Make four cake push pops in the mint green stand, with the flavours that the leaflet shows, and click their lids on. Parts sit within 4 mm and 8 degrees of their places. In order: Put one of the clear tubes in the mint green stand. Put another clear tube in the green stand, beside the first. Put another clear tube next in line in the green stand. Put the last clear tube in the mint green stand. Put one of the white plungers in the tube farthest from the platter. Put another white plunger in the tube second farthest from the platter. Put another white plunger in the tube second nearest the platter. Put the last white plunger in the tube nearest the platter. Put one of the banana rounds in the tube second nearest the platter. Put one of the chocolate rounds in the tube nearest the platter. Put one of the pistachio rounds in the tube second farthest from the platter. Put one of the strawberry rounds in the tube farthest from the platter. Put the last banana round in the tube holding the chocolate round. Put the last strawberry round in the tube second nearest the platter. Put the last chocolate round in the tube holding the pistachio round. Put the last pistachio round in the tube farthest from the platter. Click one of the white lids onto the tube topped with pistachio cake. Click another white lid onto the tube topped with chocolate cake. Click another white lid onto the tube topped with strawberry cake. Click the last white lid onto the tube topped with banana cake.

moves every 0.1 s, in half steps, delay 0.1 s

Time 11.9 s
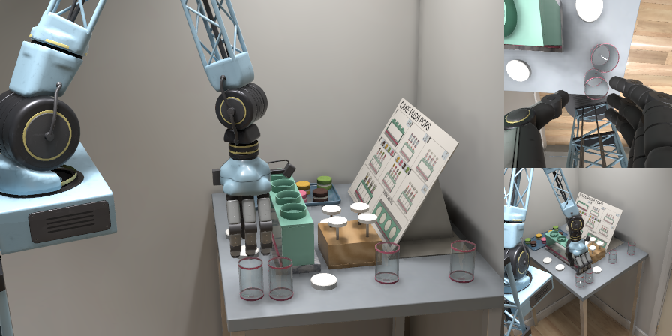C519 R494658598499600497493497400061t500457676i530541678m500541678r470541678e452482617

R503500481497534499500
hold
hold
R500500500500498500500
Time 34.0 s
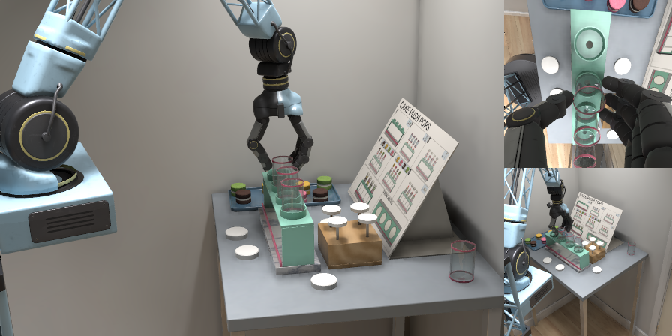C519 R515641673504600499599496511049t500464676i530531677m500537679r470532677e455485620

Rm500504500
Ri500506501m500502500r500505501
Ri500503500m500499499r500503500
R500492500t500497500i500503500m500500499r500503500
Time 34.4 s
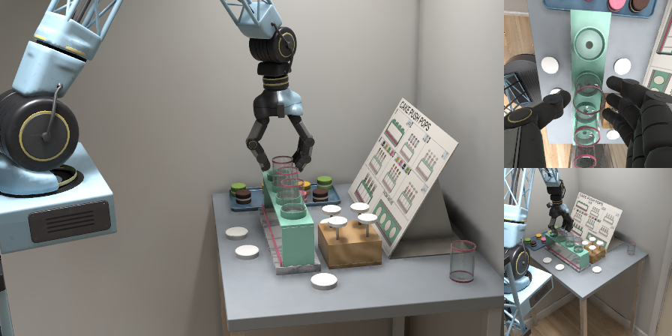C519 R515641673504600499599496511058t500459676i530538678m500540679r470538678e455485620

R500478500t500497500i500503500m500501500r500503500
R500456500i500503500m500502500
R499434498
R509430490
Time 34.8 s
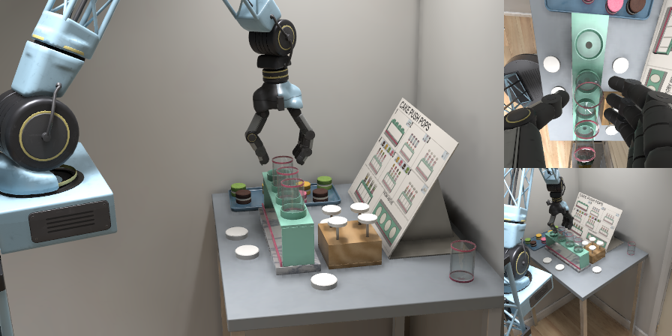C519 R515634673505600499599495511061t500457676i530541678m500541678r470541678e451482617

R525444476
R547472456501500502500
R569494438
R583510425
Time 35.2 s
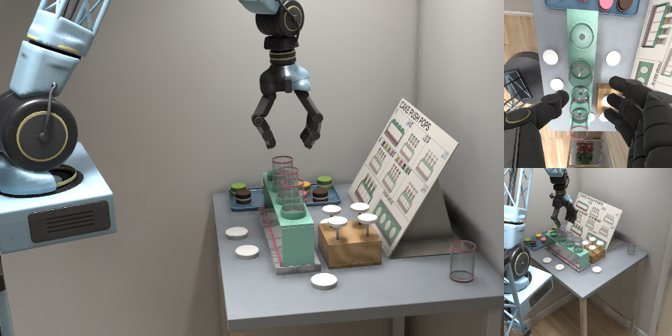C519 R525626663504600500599496511061t500457676i530541678m500542678r470541678e451480611

R593522417
R596530414500498500500
R599536410e570534466
R601538411
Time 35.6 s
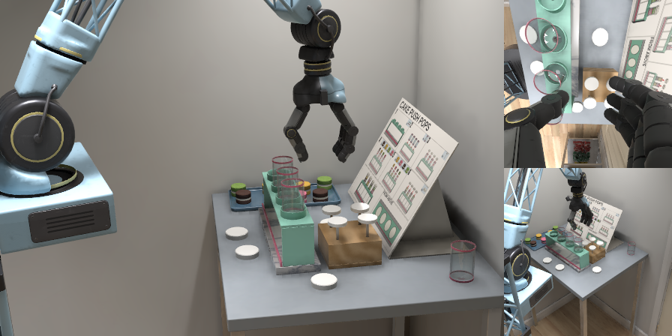C519 R542631648503600500599497512061t500457676i530541678m500542678r470541678e463486606

R603540410500498500500
R604540412
R604542412501498497500
R605544416501496497500
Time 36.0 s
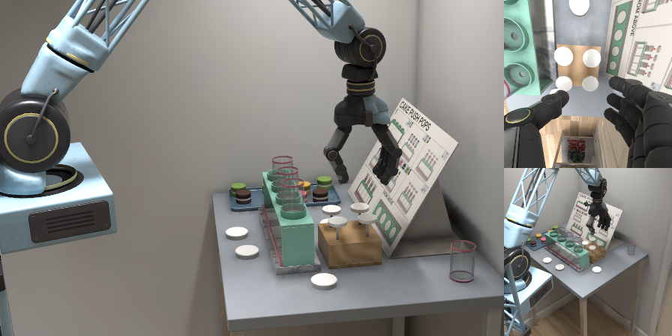C519 R563640631503600500599497513062t500457676i530541678m500542678r470541678e478495599

R607544420501494497500
R610546427500494500500
R613548432499492498500
R612550441499488498500
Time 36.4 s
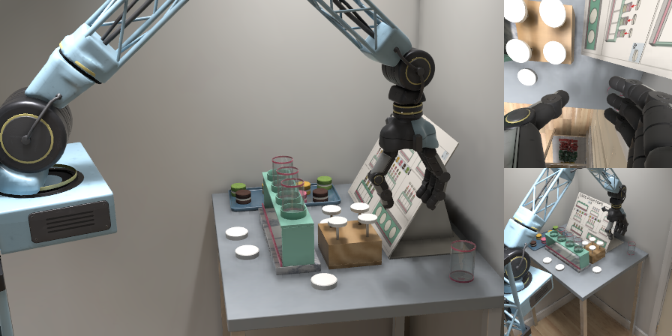C519 R585649615502600501598497517062t500457676i530541678m500542678r470541678e494509592

R611550450501486497500
R597544463501486497500
R574534475501490497500
R544520490499492498500
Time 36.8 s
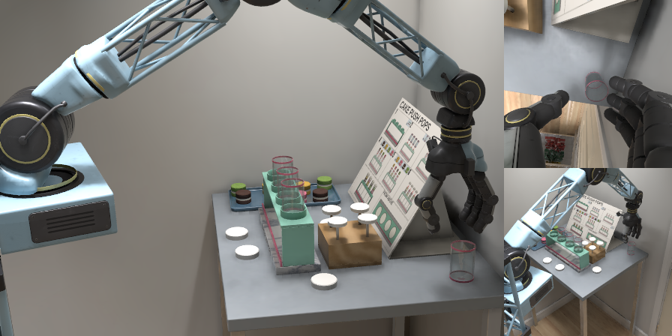C519 R605658607502600501596497527062t500457676i530541678m500542678r470541678e506526587

R518508497
R504500500
hold
hold
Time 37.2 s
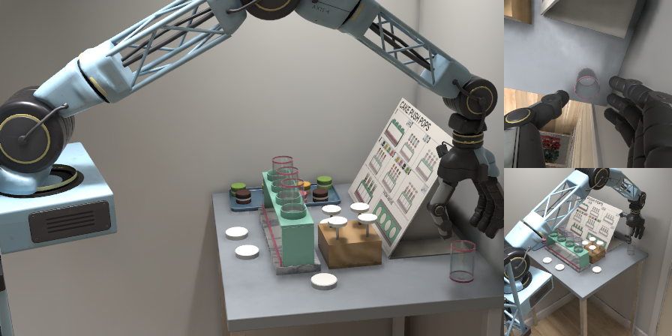C519 R606659607503600501596497528062t500457676i530541678m500542678r470541678e507529587

hold
R500500500
R500508500
R500522500
R500538500
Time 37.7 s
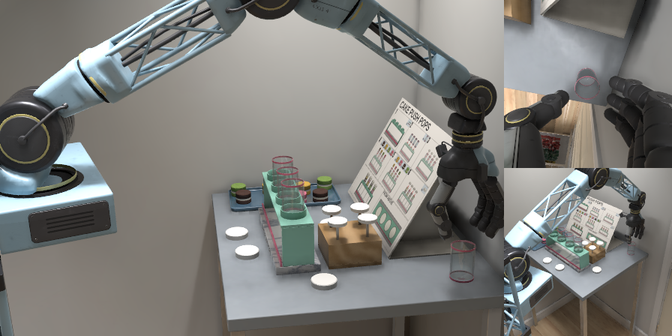C519 R606661606503600501596497528062t500457676i530541678m500542678r470541678e508530587

R501546502
R501544502t500504500i500497500m500497500r500496500
R500536500t500507500i500493500m500493500r500494500
R497522499t500510500i500490500m500490500
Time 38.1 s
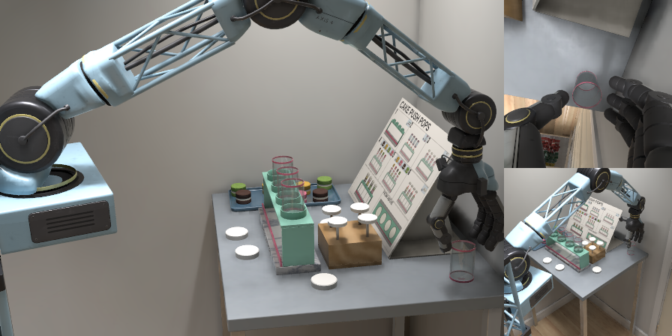C519 R607668607503600501596497528059t500458676i530540678m500541678r470539678e510535588

R498510501t500505500i500495500m500495500r500494500
Rt500505500i500495500m500495500r500494500
Rt500502499i500500499m500499499r500498499
Rt500506498i500498499m500497499r500498499
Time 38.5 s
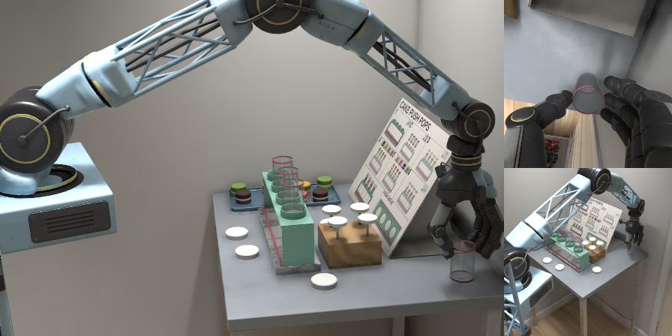C519 R606671607503600501596497528046t500464676i530533678m500534678r470532678e511535588

Rt500509498i500497499m500495499r500498499
R500498500m500494499
Rt500508499i500496500m500492499r500497500
Rm500490499r500497500
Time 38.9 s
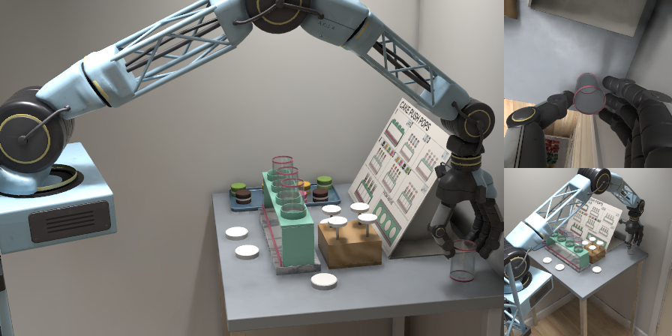C519 R606670607503600501596497528044t500468675i530530677m500536678r470530677e511535588

R500492500t500507498i500497500m500489498
R500478500t500506499m500491499r500498500
R500454500t500505499i500499500
R500430500t500503499i500501500m500492498r500501500
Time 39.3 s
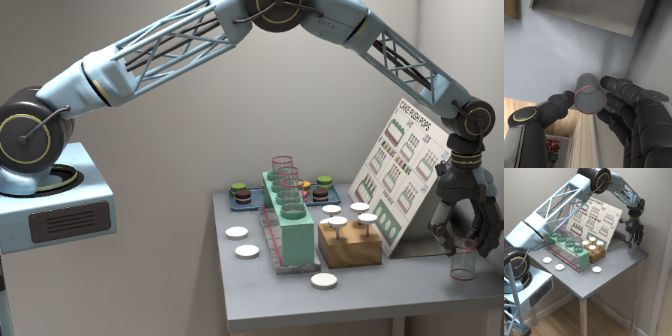C519 R606668607503600501596497528044t500468675i530527677m500536679r470527677e509533587

R486418504t500502500i500502501m500493499
R462418514500502500500t500501500i500503501r500502501
R433426526497504499500m500494499e445414508
R411432540497504499500r500502500
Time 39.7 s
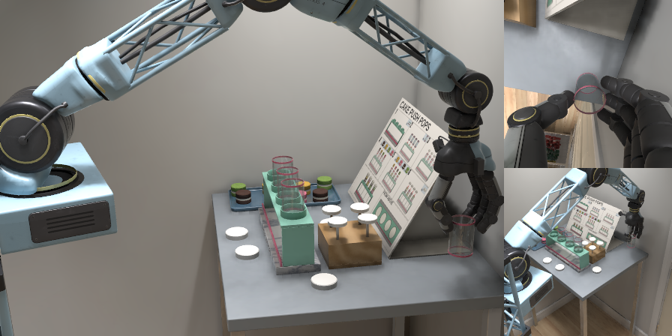C519 R600651609504600500596496526045t500466676i530529678m500535679r470529678e501519588

R400442556496504500500
R396452568494506501500m500495499
R401462584494506501500
R406470596494504501500m500494499
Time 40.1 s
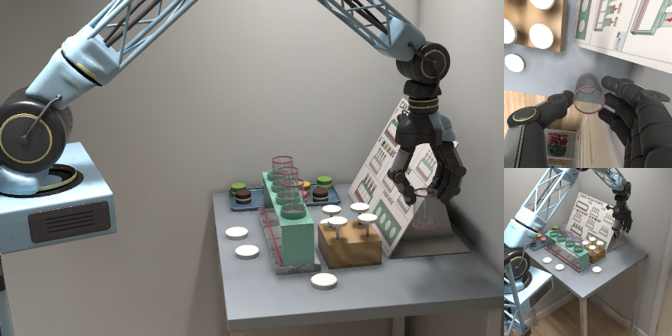C519 R582641620505600498597495524045t500466676i530529678m500535679r470530678e487502596

R411476603492502501500t500503499m500493498r500499500
R415482612492502501500
R418484618491504499500
R419484617491504499500t500505499i500499500
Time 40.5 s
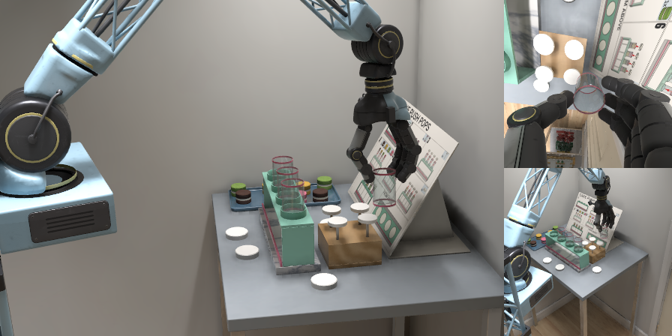C519 R565637641506600493597496522045t500466676i530529678m500534678r470530678e476496610

R419486617491504499500r500499500
R419488617494504501500t500506499
R417488616493504499500m500493499
R414488610493504499500t500505499m500494499
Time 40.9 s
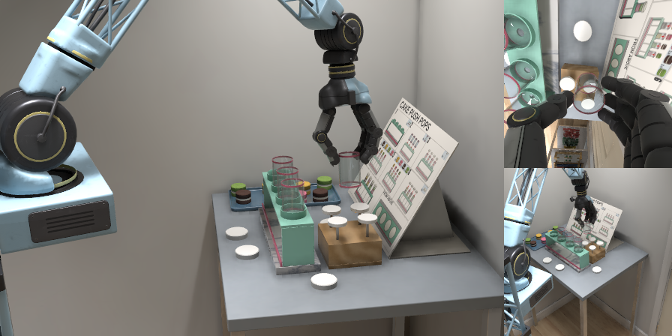C519 R548634664506599487598496519045t500466676i530529678m500534678r470529678e466494623

R410492606491504499500t500504499
R408496600492506501500t500503499m500494499r500501500e464504552
R405500588494506501500i500501500
R401500575496506500500
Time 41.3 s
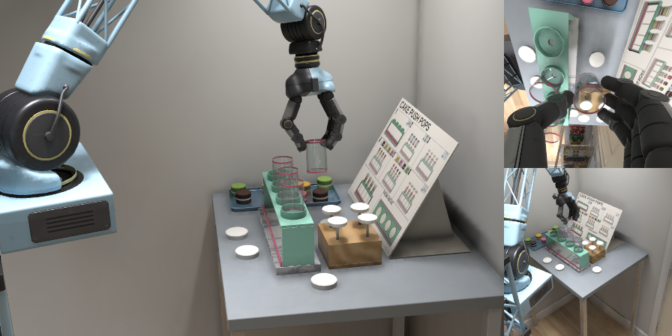C519 R530632685506598482599496516045t500466676i530529678m500535678r470529678e458494635

R409502556497506499500
R428504540498506501500t500504499m500493499
R457504521t500505499i500499500r500499500
R480502509501502502500
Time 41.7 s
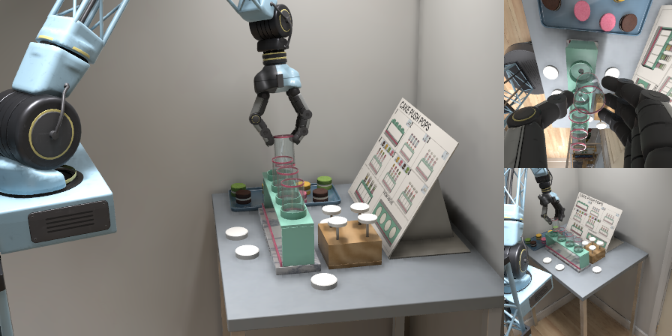C519 R514633695506598479599496512045t500466676i530529678m500535679r470529678e451493640

hold
Rm500494499
R502500499
Rt500504499r500501500
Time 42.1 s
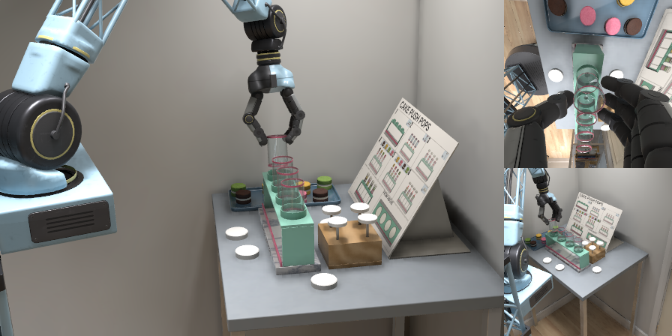C519 R512633696506598480599496511045t500466676i530529678m500535679r470529678e451493640

Rt500503500i500501500
R500504500
R497512499499500498500
R497518499m500495499
